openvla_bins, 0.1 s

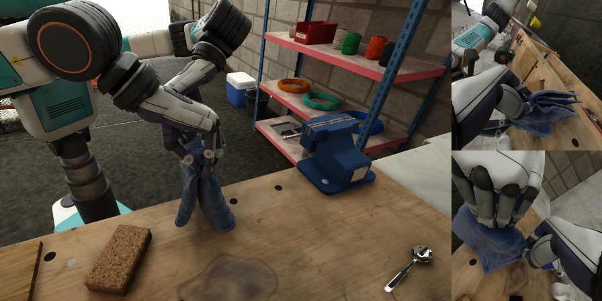R -44 23 380, 9 89 45, 95 -21 23, 1, tips 14 46 117, 17 61 122, 2 61 124, -12 54 119, -28 56 107. L -80 -31 455, 9 97 23, 89 -18 42, 3, tips 12 -33 122, 22 -51 120, 3 -51 125, -12 -47 119, -28 -50 106. Camera 566, 2 -81 -58

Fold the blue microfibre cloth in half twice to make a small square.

129 128 128 128 128 128 0 128 128 128 128 128 128 128 128 128 128 128 128 128 128 128 129 128 128 128 128 128 0 128 128 128 128 128 128 128 128 128 128 128 128 128 128 128
